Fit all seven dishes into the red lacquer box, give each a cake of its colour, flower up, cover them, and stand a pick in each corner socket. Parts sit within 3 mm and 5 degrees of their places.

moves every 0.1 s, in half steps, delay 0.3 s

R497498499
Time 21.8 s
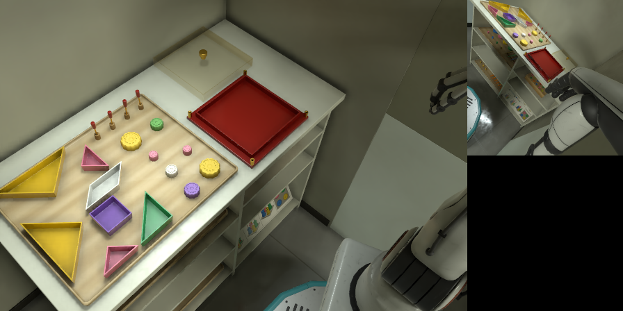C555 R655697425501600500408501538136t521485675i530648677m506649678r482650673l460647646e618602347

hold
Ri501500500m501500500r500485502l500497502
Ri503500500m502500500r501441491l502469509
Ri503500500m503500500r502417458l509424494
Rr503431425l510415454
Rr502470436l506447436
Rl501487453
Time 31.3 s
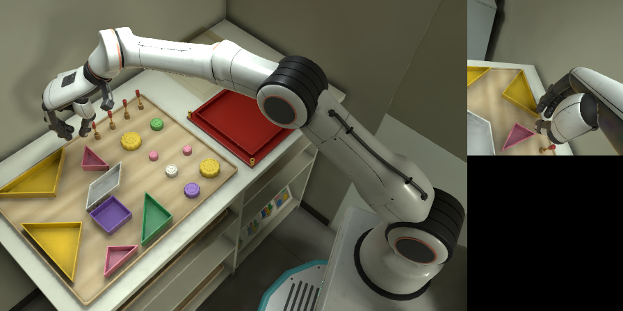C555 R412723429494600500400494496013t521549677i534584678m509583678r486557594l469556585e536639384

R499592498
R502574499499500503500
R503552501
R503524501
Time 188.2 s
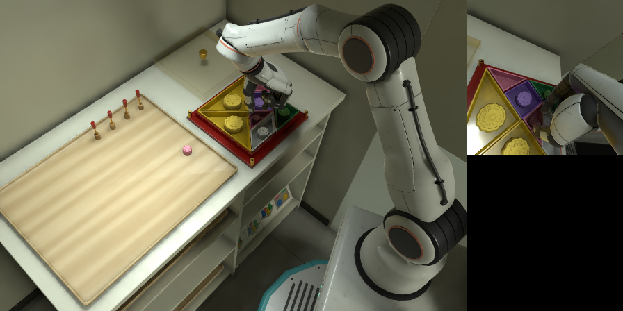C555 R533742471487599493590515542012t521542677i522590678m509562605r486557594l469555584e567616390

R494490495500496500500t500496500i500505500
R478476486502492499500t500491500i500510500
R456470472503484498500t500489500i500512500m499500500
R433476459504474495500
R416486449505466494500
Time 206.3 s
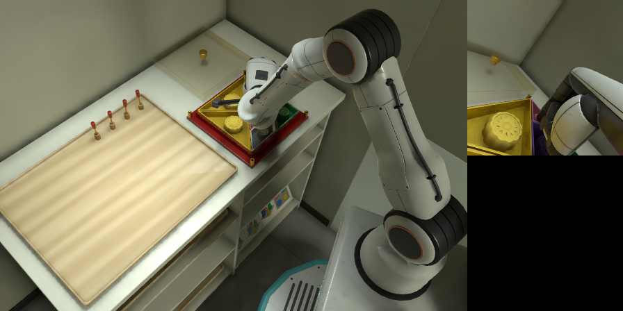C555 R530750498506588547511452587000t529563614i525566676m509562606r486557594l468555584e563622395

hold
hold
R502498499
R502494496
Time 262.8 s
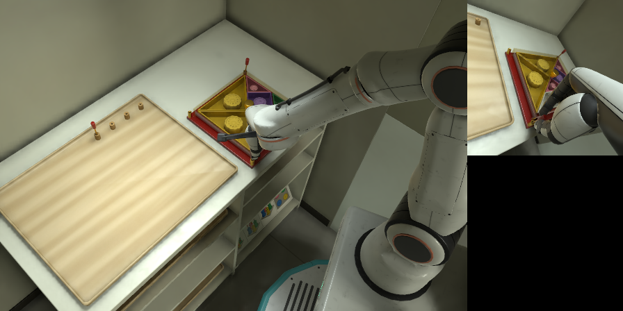C555 R527743431501600501496499600002t521549676i523581678m509564590r485561580l469559572e585598358

Rt500498500i499503500m500501505r500500504l500500504
Ri500503500m500500507r500499506l500499505
Rt500499500i500503500m499498511r500497510l501498505
R500488500l502496506
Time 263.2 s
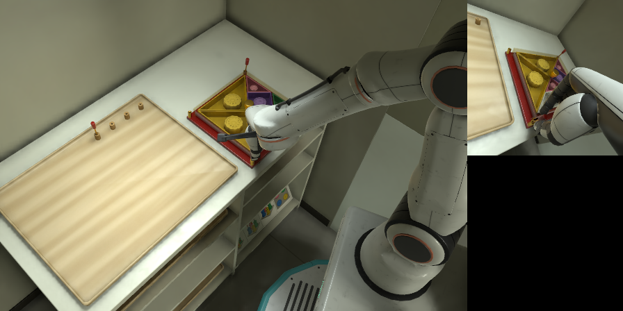C555 R527743431501600501496499600005t521547677i522584678m509564590r485561580l468559573e585598358

R500466500m500500503r500500503l502497505
R482450503m500500503r500500503l501498504
R452448509500498500500m500500503
R424462514m500500503l500500502
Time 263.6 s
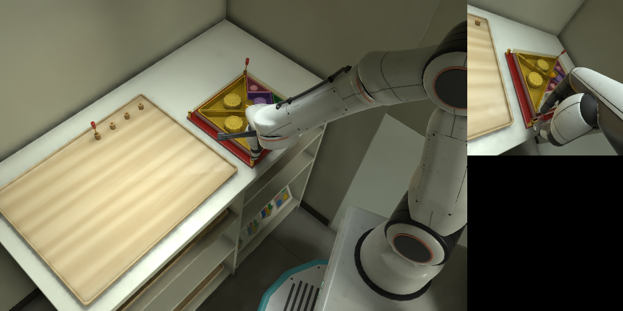C555 R527740431501600501497499600007t521546676i522587678m509562601r486558591l470555581e587598357

R407478516502496499500m500500502r500499502
R399492516r500499501
R396498519501496502500
R399500519501494502500
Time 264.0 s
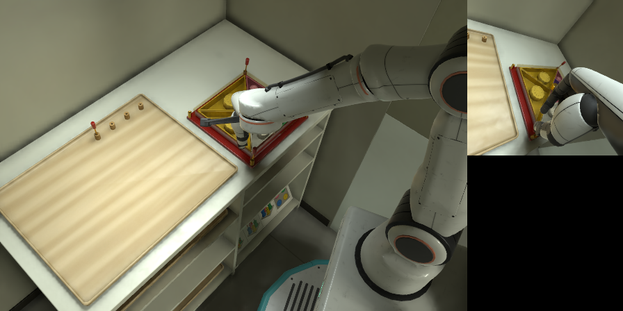C555 R513731434501600502495498600007t521546676i522587678m509562604r486558593l469555584e583599358

R399498519
R398498517501496502500
R400498518502496503500
R400498518502496503500
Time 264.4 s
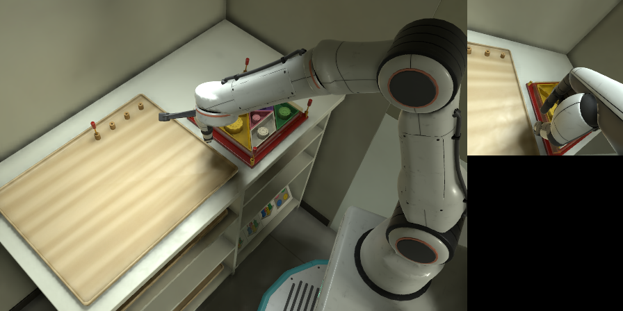C555 R493731437502600502492498600007t521546676i522587678m509562605r486557594l469555584e572603363

R400498518502496503500
R399498519502494503500
R400498518
R399498519502496503500
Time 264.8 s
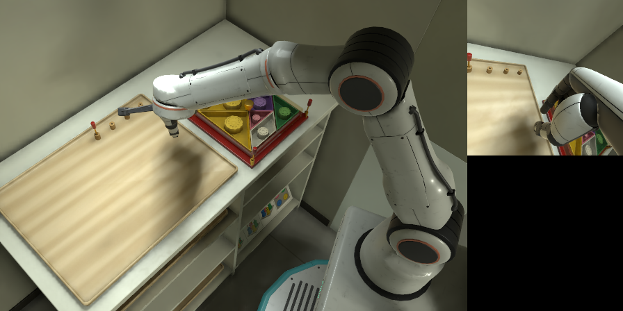C555 R467731442501600503490497599007t521546676i522587678m509562605r486557594l469555584e554613369

R399498519504496502500
R398498517504496502500
R399498516503496505500
R408502518503496505500
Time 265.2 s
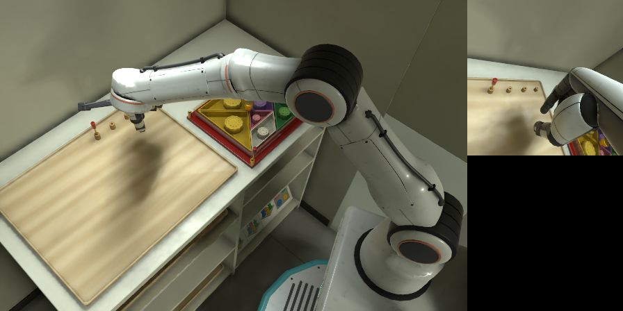C555 R445731445502600504487496599007t521546676i522587678m509562605r486557594l469555584e540626373

R419504517502496503500
R431508513502496503500
R445512512
R458518510502498503500
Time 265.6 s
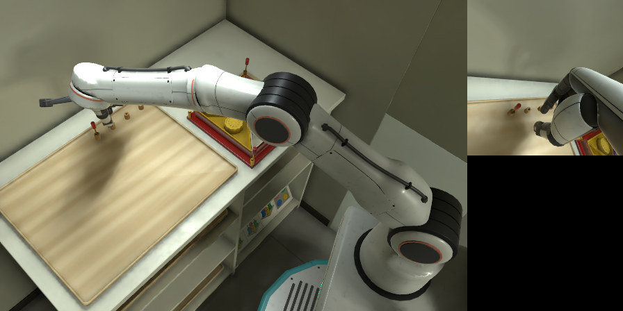C555 R427732448501600505485495599007t521546676i522587678m509562605r486557594l469555584e531640375

R479516508
R493506505
hold
hold
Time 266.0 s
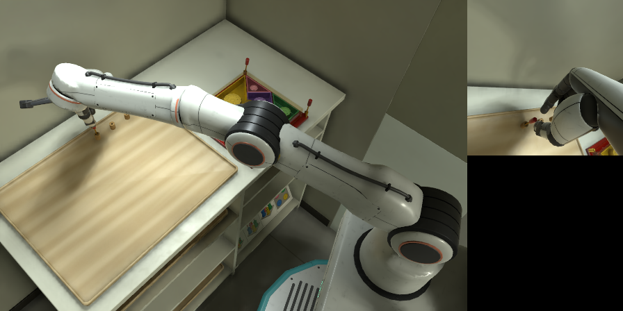C555 R415736450501600505483495598007t521546676i522587678m509562605r486557594l469555584e522662377

hold
hold
hold
R504496499
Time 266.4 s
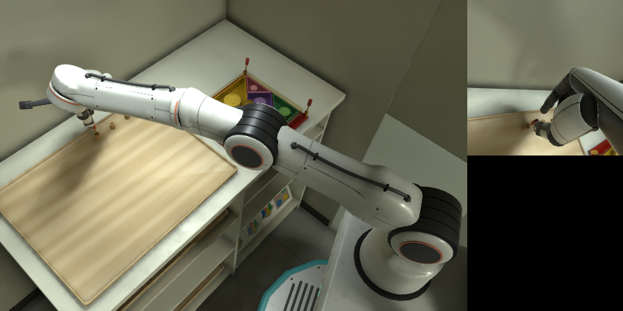C555 R415736451500600506483494598007t521546676i522587678m509562605r486557594l469555584e522662377

hold
hold
hold
R502514496
R502532496500498500500
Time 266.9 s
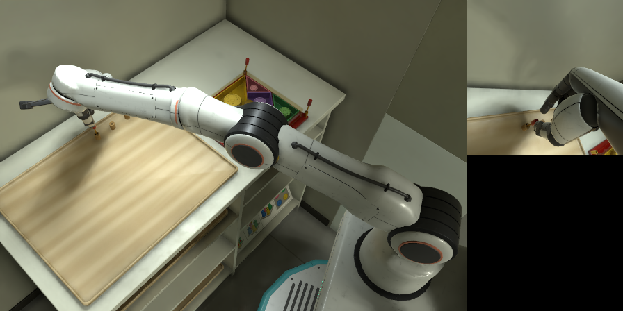C555 R415735451500600506483494598007t521546676i522587678m509562605r486557594l469555584e522661377

R502538499
R503530501
R503516501
hold
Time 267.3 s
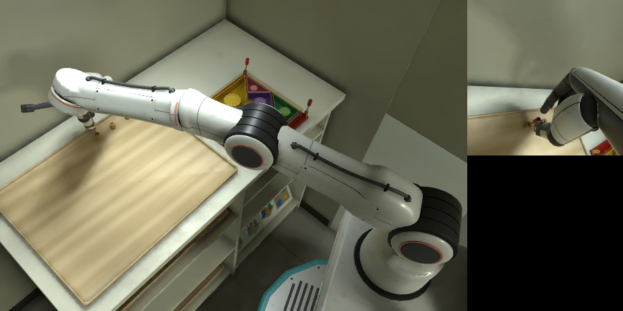C555 R415740450500600506482494598007t521546676i522587678m509562605r486557594l469555584e522663377

hold
hold
Rt500502500i500499500
Rt500505500i500497500
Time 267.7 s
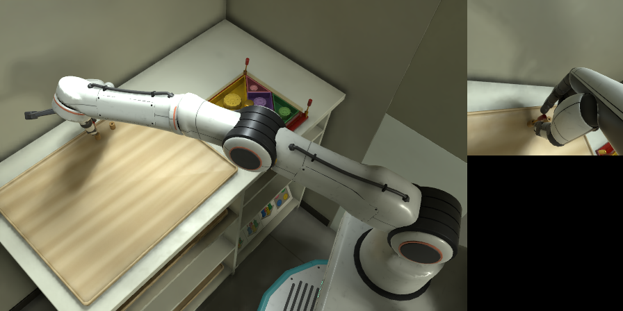C555 R415743450500600506482494598007t521546676i522587678m509562605r486557594l469555584e521664377

hold
Rt500504500i500497500
Rt500504500i500497500
Rt500504500i500496500
Rt500504500i500496500
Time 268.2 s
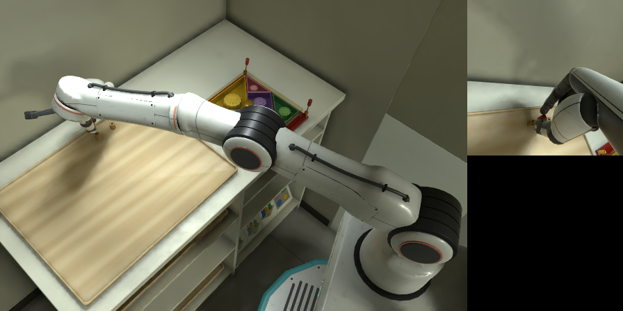C555 R415743450500600506482494598002t521550677i523585678m509562605r486557594l469555584e521664377

Rt500502499i500498499
Rt501506498i501495498m500500497r500500497l501501498
Rt501509497i502491497m500499495r500500496l501501496
Rm500500495r500500496
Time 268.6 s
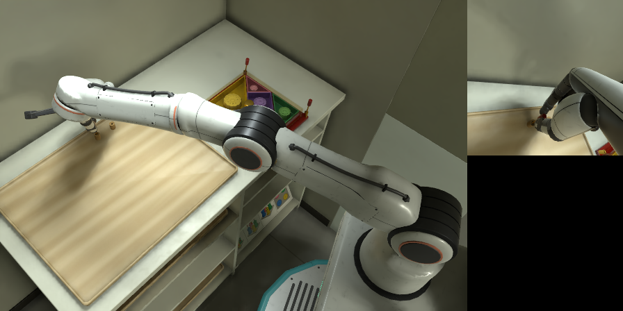C555 R415743450500600506482494598000t521553677i522583678m509562605r486557594l469555584e521664377

Rt501509497m500500495r500500496l501501496
Rm500500496r500500496l501501496
Rm500500496r500501496
Rm500500496r500501496l500501497
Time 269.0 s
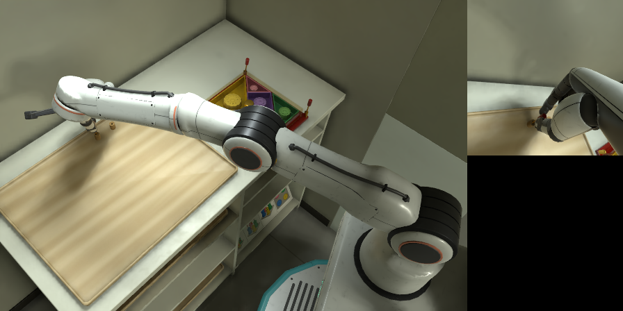C555 R415743450500600506482494598000t522553676i523582678m509562600r486557590l470556580e521664377

R502494499m500500496r500501496l500501497
R503478498m500500496r500501496l500501497
R506458498m500500496r500501497l500501497
R526450506
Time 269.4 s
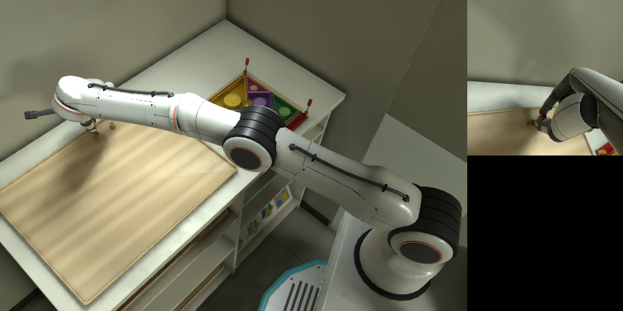C555 R415743450500600506482494598000t522554676i523582678m509562594r486558584l470558575e521664377

R550454516m500501497r499502498l500501499
R575466528
R592480531497500499500
R604492535
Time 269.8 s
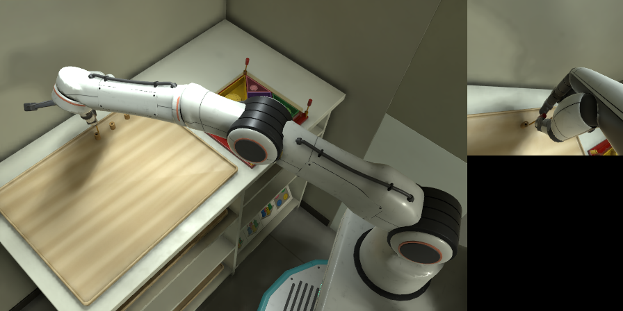C555 R418735451500600506482494598000t522554676i523582678m509562590r486559581l469559573e523657377

R606496536496500501500
R606498536
R606498536496502498500
R604498535
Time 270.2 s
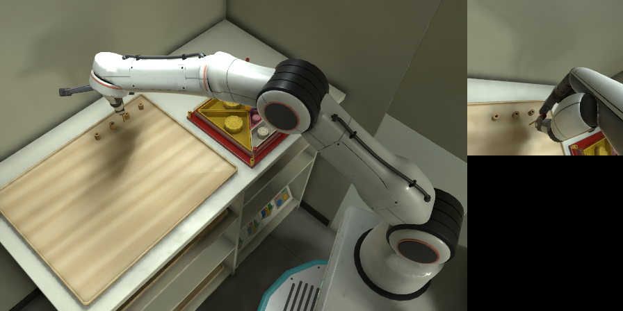C555 R441732460499600505481495598000t522554676i523582678m509563589r485560580l469559572e538632379

R606498536496500498500
R601500537
R598504536
R577510527
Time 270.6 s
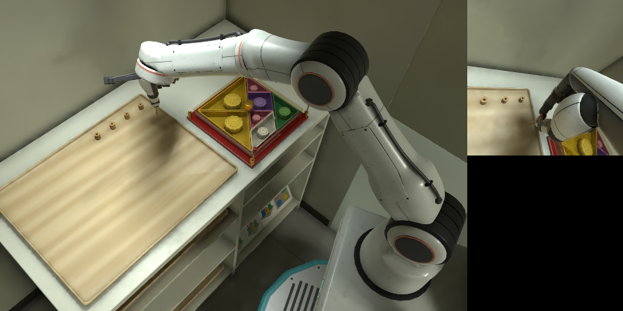C555 R463732467499600502481498598000t522554676i523582678m509563589r485560580l469559572e551621381

R553514517499500498500
R527510508
hold
hold
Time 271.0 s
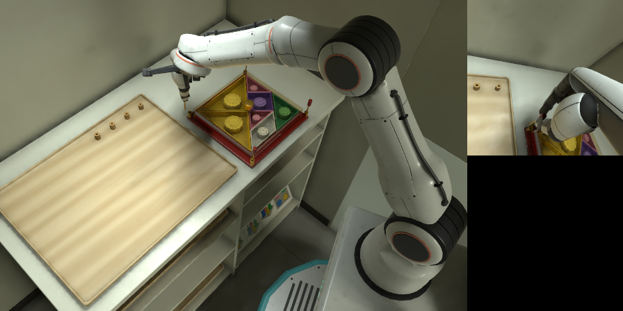C555 R480734474499600501481499598000t522554676i523582678m509563589r485560580l469559572e559617383

hold
hold
hold
hold
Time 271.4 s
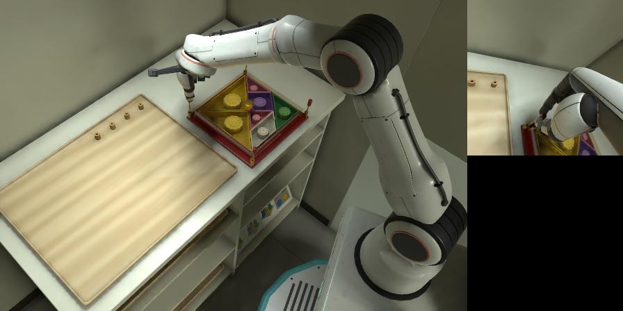C555 R481735474500600501481499598000t522554676i523582678m509563589r485560580l469559572e559617384

R501498497
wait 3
R503500498503500501500
R504504495507500503500
R503506493507500503500
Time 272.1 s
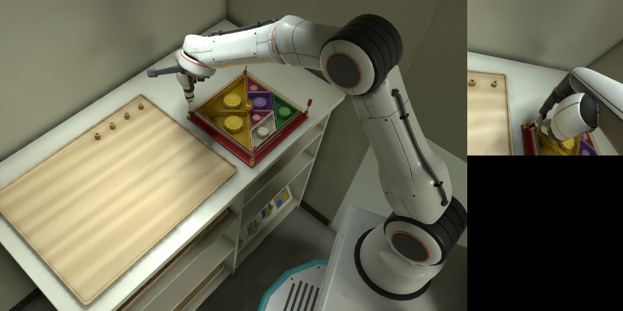C555 R481735474500600501481499598000t522554676i523582678m509563589r485560580l469559572e559617383

R503506493507500503500
R502508496
R502512496503500501500
R501516497
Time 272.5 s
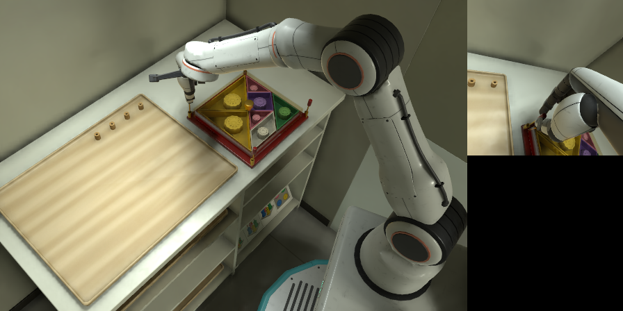C555 R481736474499600505481495598000t522554676i523582678m509563589r485560580l469559572e559616383

R501520497
R502518499
R502516499
hold
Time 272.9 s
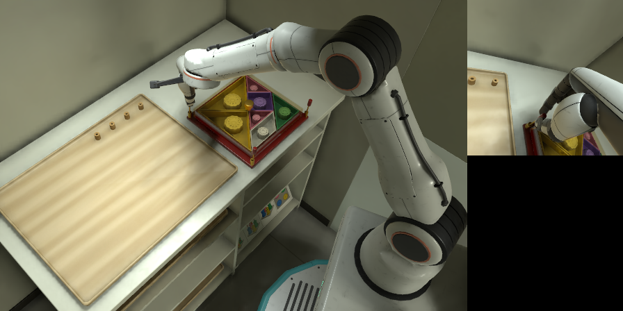C555 R481740473498600507481493598000t522554676i523582678m509563589r485560580l469559572e557617383

R502502499t502509498m500501500r500501499
hold
hold
Rt501506498i500493498
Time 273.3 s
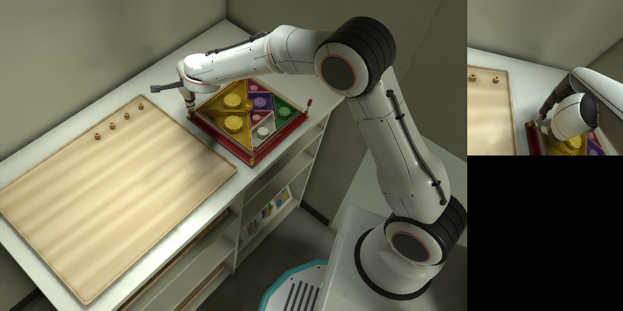C555 R481742473498600507481493598000t522554676i523582678m509564589r486561580l469559572e557618384

Rt500502499i500498499
Rt500499500i500501500
Rt500499500
Rt500498500i500502500
Rt500498500i500502500
Rt500493500i499506500m500499502r500499502l500499502
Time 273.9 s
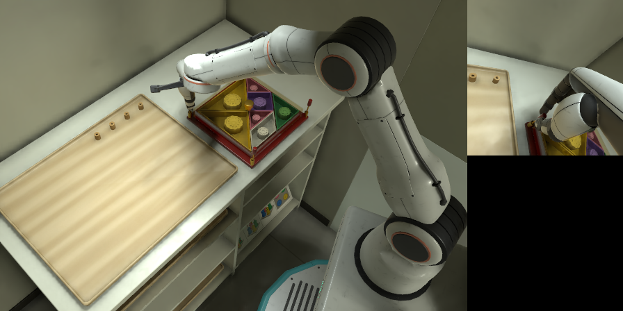C555 R481742473498600507481493598000t522553677i523583678m509564589r486561579l469559572e557618384

Rt500487500i499511500m500501505
Rt500483500i499515500m500500507r500497508l501497507
Rt500482500i499517500m500496508r500498506l501499504
Rt500482500i499518500m499498509l501498507
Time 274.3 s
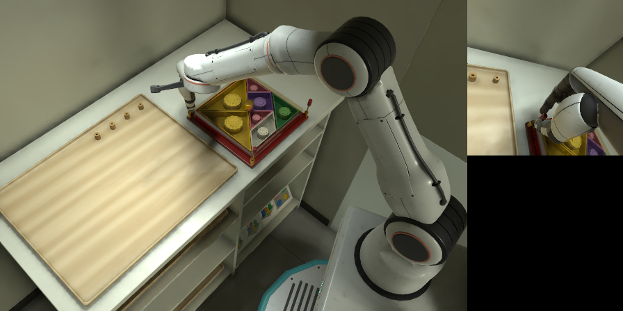C555 R481742473498600507481493598004t521550677i523586678m509564589r486560580l469559573e557618384

Rt500485500i500515500m499499508r500500503l501499506
Ri500508500r500500503
Rm500500503r500500503
Rr500500503
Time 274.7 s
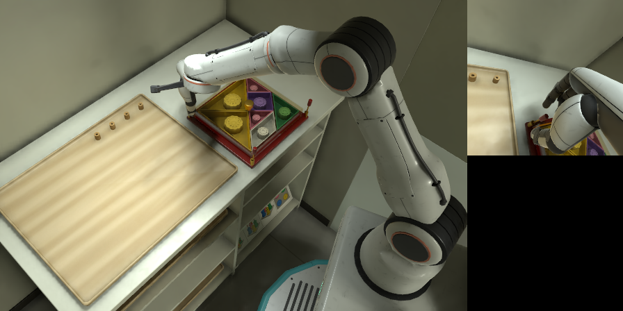C555 R481742473498600507481493598039t521525677i521610678m509561601r486558587l469556580e557618384

Rr500500503
hold
hold
R502494499r500499501l500500501
R502476499
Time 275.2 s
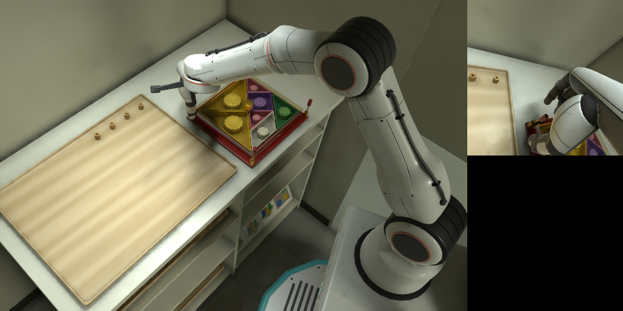C555 R481742473498600507481493598049t521518677i521615678m509562605r486558593l470556584e557618384

R504454499
R519436506497500499500l501500500
R534430513
R555440523493500500500
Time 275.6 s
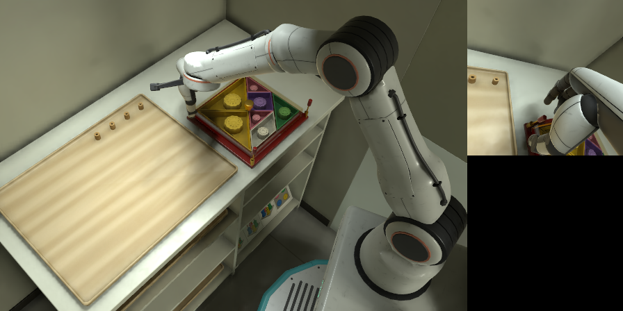C555 R481739473498600507481493598049t521518677i521615678m509562605r486557594l469556585e557618383

R567456526492500498500
R559470525492500498500
R541478518494500499500
R521486510
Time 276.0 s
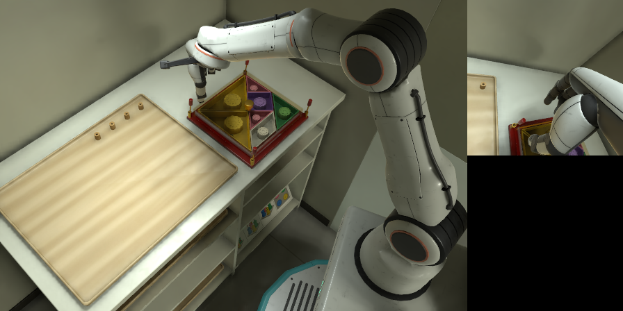C555 R492725478499600503481497598048t521518677i521615678m509562605r486557594l470556585e567611380

R508494502499500498500
hold
hold
R491480494499500503500t500503500i500497500
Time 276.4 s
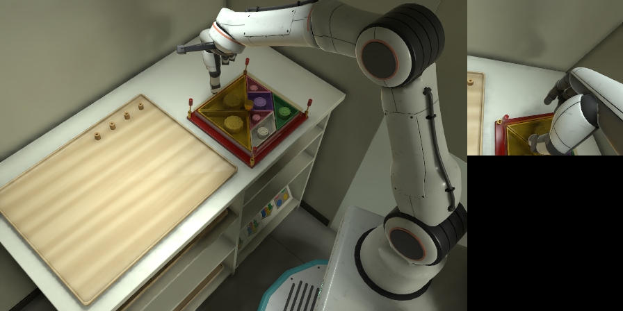C555 R497722480499600500481500598048t521518677i521615678m509562605r486557594l470556585e570609381

R476466487t500509500i500492500
R451478478500502507500t500512500i500488500
R435506472500502510500t500511500i500488500
R445544477498500508500t500510500i500488500
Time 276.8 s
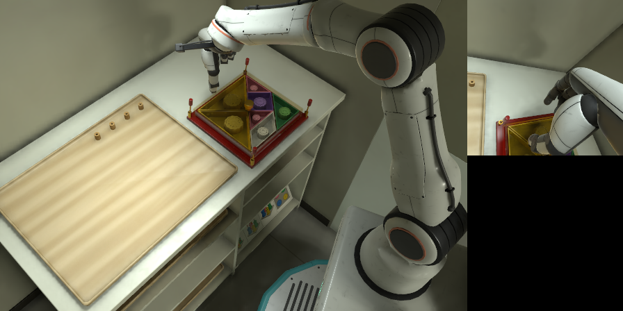C555 R495719479498600500481500598044t521522677i521611678m509562605r486557594l470556585e570609380

R468572486499500506500t500509500i500488500
R485570493t500510500i500488500
R497550495t500510500i500494500
R503524498t500503500i500495500
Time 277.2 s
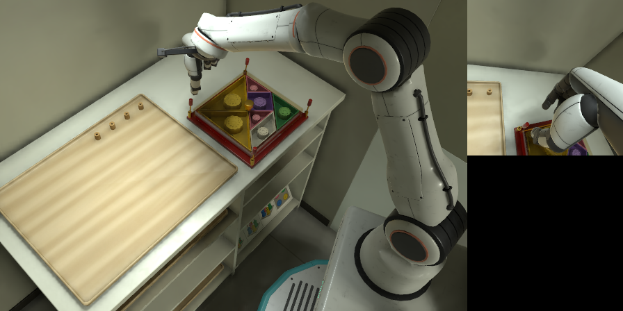C555 R483727475493600499482500598022t521535677i522596678m509562605r486557594l470556585e564613381

R503508498t500503500
Rt500501499i500496499
Rt500506498i501493498m500500497r500501497l500500497
R501500502t500501500i500499500m500500501r500501500l500500499
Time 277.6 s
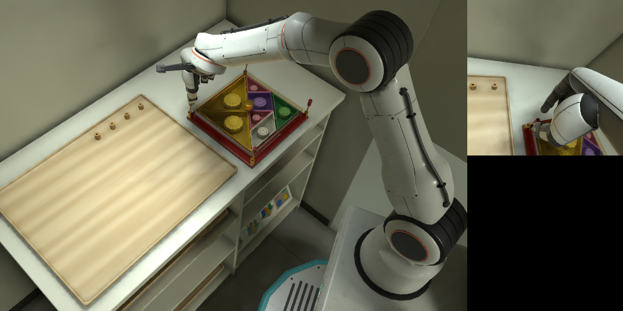C555 R482734474492600499482500598011t522543677i522589678m509562605r486557594l470556585e562615383

R501514502t500503500i500497500m500500499r500500499
R502530503499500498500t500505499i500495499m500500496r500501497l500501497
R501536502t500500501i500503500m500500501r500500501l500500501
R500530500i499505501
